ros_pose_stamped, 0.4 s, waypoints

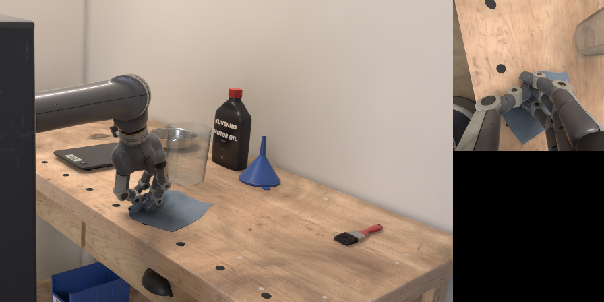R 449 -624 911, 23 -36 -91, -17 -93 33, 0, tips 0 -11 174, 30 -7 173, 0 10 181, -30 -5 174. Camera -572 110 1397, 69 -66 -28, -67 -74 9
pose: {position: {x: 0.4491, y: -0.6244, z: 0.9107}, orientation: {x: 0.974, y: -0.062, z: 0.127, w: 0.175}}
gripper: {position: 0.0000}
thumb: {thumb_x: 0.0000, thumb_y: -0.0112, thumb_z: 0.1737}
index: {index_x: 0.0303, index_y: -0.0066, index_z: 0.1734}
middle: {middle_x: 0.0000, middle_y: 0.0100, middle_z: 0.1806}
ring: {ring_x: -0.0303, ring_y: -0.0052, ring_z: 0.1737}

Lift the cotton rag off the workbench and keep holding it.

pose: {position: {x: 0.4211, y: -0.6221, z: 0.9117}, orientation: {x: 0.974, y: -0.068, z: 0.120, w: 0.178}}
thumb: {thumb_x: 0.0000, thumb_y: -0.0042, thumb_z: 0.1707}
index: {index_x: 0.0303, index_y: -0.0036, index_z: 0.1754}
middle: {middle_x: 0.0000, middle_y: -0.0040, middle_z: 0.1746}
ring: {ring_x: -0.0303, ring_y: -0.0022, ring_z: 0.1757}
